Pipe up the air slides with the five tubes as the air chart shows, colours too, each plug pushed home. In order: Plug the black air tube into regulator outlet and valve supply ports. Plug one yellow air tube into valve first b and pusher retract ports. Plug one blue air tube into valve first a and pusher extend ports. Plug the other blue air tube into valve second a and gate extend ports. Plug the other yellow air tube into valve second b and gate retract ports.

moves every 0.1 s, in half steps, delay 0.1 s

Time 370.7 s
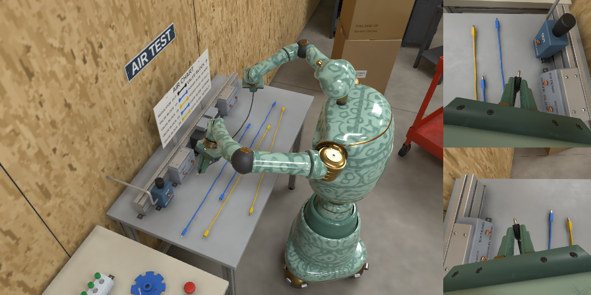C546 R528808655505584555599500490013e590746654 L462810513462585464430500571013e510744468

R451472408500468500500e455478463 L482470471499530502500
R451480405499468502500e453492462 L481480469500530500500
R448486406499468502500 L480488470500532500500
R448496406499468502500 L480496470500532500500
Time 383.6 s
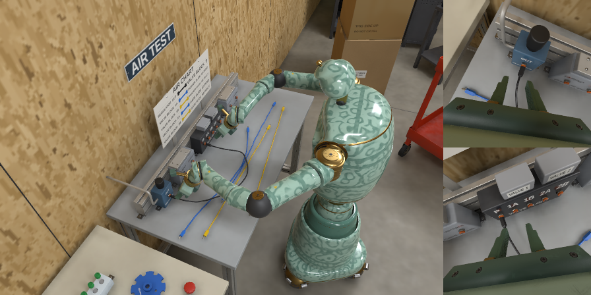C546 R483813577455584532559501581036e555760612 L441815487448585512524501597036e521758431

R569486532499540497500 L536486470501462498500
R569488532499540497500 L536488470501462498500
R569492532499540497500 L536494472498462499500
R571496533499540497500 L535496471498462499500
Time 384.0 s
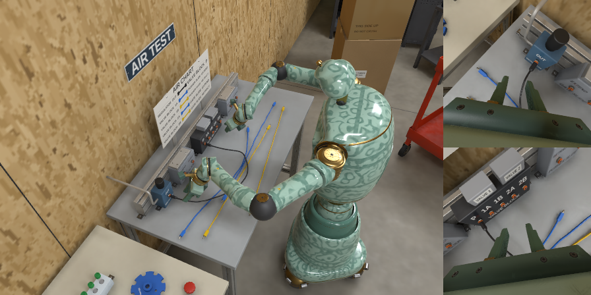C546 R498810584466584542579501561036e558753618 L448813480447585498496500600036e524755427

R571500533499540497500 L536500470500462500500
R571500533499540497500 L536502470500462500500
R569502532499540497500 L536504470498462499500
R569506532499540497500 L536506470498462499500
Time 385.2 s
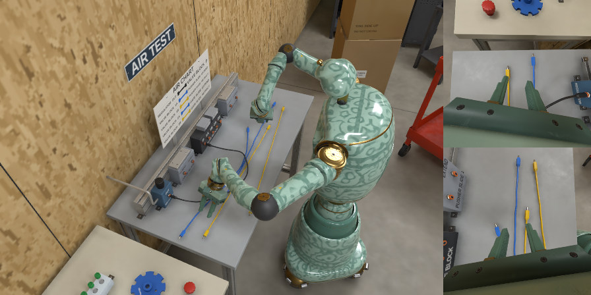C546 R539818603510586549597501478036e568737630 L469819462466584458422500563036e525753426

R528524516498534499500 L512524484499466497500
R521524512500528500500 L508524486501472498500
R512518507500518500500 L505518491500482500500
hold
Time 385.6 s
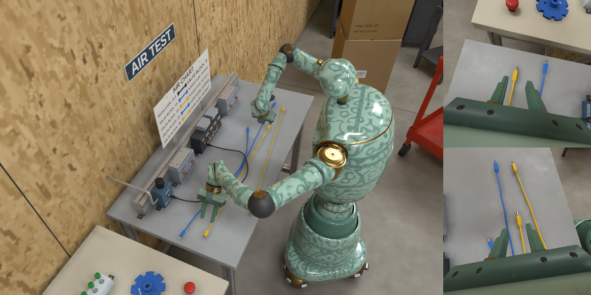C546 R544823607521587545590501456036e569739632 L471825459477584451410501544036e523754429

R502500501500502500500
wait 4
R500500500
hold
R500500500
hold
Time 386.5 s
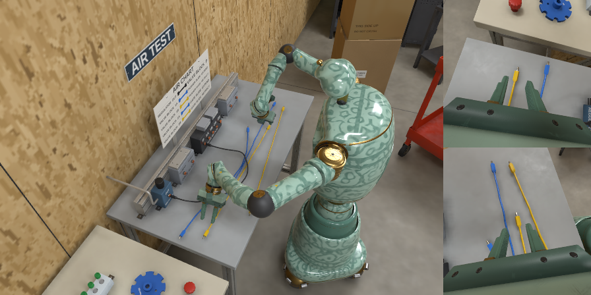C546 R544823607522587545589501454036e569739633 L471825458478584450409501542036e523755429

hold
R509518512 L495518485
R518538524 L490538473
R521548528 L488548472500502500500
R517550523 L491550476
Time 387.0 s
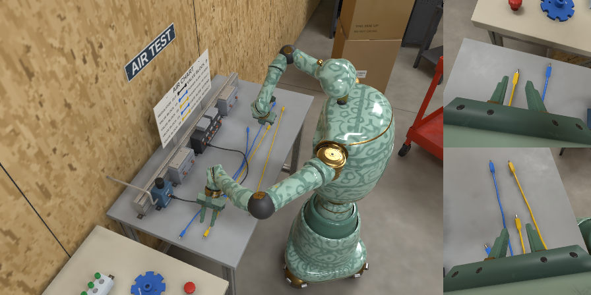C546 R546827609522587545589501454036e570742635 L470829456478584450409501542036e523757429

R513546514 L494546483
R508540507 L496538491
R502528504 L499528497500502500500
R502520501 L501520498
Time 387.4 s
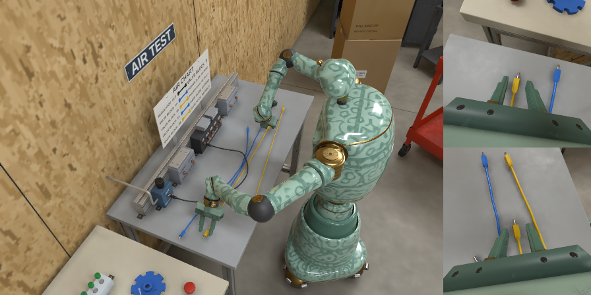C546 R548838613523587545589501454036e570750637 L468839452478584450410501543036e523761429

L502508501
L502504501
hold
hold
R501504498500500500464 L502504501500500500464
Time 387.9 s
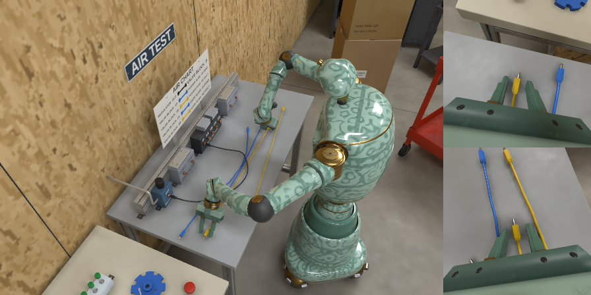C546 R548840613522587545589501454036e570751637 L468841452477584450410501544036e522762430

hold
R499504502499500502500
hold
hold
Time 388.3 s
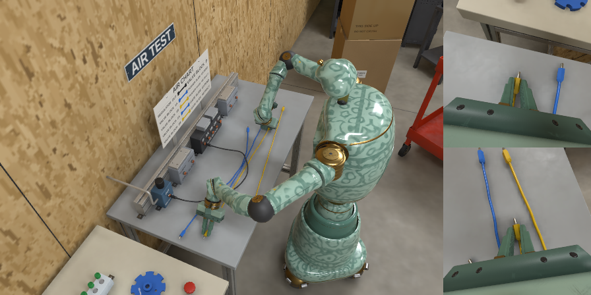C546 R549840613522587545589501454013e570751637 L468841452477583450410501544013e522762430

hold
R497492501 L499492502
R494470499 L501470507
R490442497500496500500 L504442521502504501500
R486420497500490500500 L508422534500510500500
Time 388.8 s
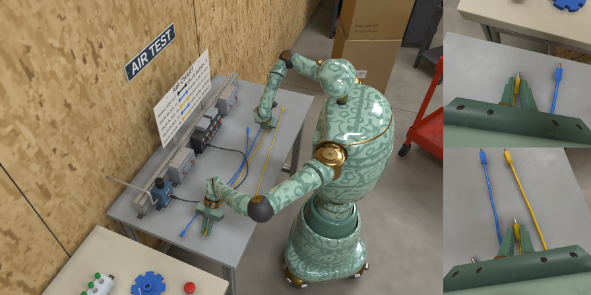C546 R548837613522587545589501454013e571749637 L468839453477584450410501544013e523761429

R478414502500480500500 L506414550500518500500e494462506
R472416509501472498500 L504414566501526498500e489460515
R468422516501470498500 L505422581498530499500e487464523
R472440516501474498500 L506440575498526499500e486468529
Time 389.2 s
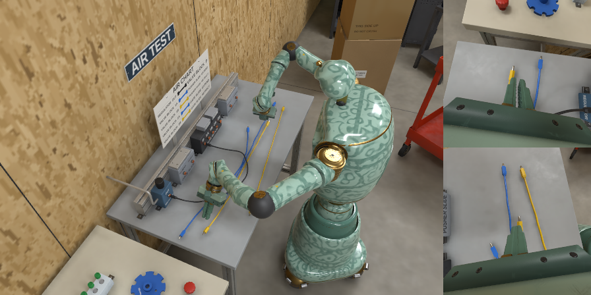C546 R543820613515587547594501467000e574738638 L469821463470584455417500555000e522754429

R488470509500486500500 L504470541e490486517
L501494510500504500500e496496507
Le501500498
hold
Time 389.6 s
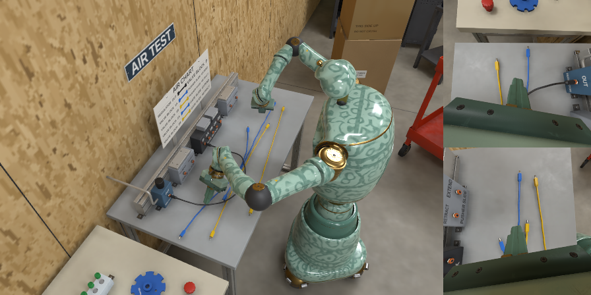C546 R540812616510587548598501479000e577734639 L470814473465584458424501565000e520750433

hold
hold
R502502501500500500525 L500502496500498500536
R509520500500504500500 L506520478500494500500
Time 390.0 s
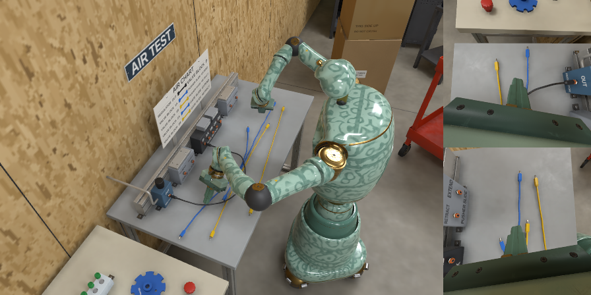C546 R540812616510587549598501478000e577734639 L470814473465584458424501565000e520750433

R516540500500506500500 L511540456500488500500
R521558500500508500500 L512558438500480500500
R522568501500512500500 L515568430500474500500
R522570501500514500500 L516570435500472500500
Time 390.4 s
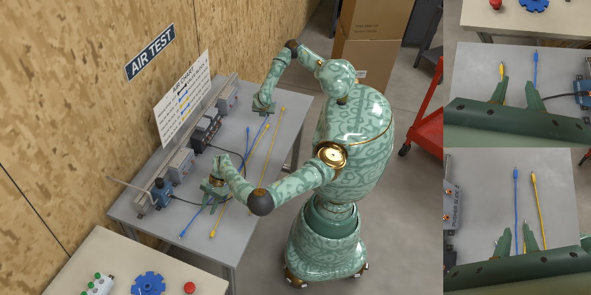C546 R543820616512587548597501474025e575739640 L471821464469584455418501558036e523753429

R521564500500514500500 L513564445500474500500
R516558500500510500500 L511558460500478500500
R512550500500508500500 L508548474500484500500
R506536501 L504536489500492500500
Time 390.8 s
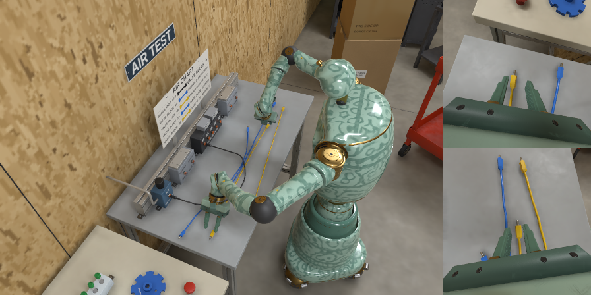C546 R547834616517587547594501465025e573748640 L474836453478584450409501541036e524759427

R502524501 L502524497
R501512498 L501512498
R501504498
hold
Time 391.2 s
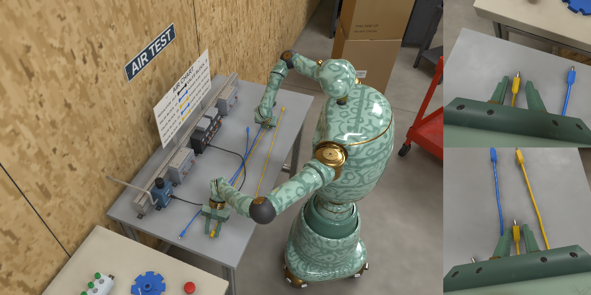C546 R547840616518587547593501463025e572752639 L474841451480584449407501538036e524761427

hold
R501504498498500499475 L502504501500500500464
hold
hold
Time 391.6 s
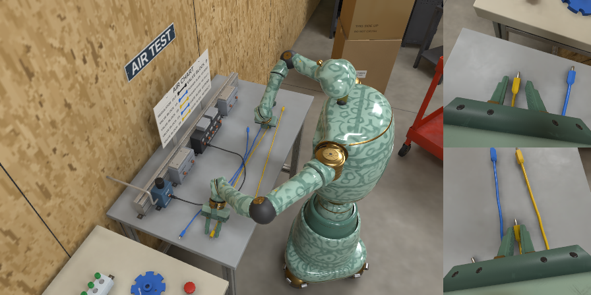C546 R547840616518587547593500463013e572752639 L475841451480583449407501538022e524761428

L498506499
hold
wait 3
R499480497 L500482504
R494456494 L499458513
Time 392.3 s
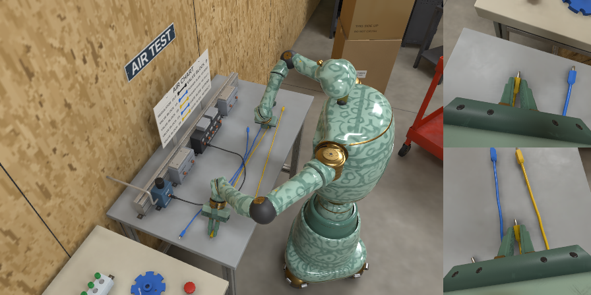C546 R547840616518587547593500463013e572752639 L475841451480583449407501538013e524761427

R489430496500494500500 L502430529500508500500
R485416498500486500500 L505416544500516500500e499462502
R479414504500478500500 L503412559500524500500e494456510
R472418509500472500500 L500418573500530500500e487460523
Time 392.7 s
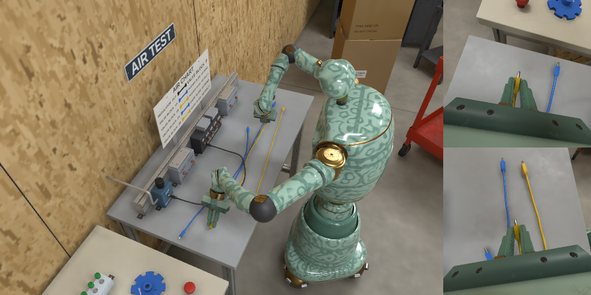C546 R545826615515587547595500468013e574742639 L475828457477584450410501543013e524756427

R469428514500470500500 L497428586498532499500e480468535
R469438519502470501500e523482513 L498436593498532499500
R467448522502470501500 L500446601500532500500
R466456527501470498500 L501456607500534500500
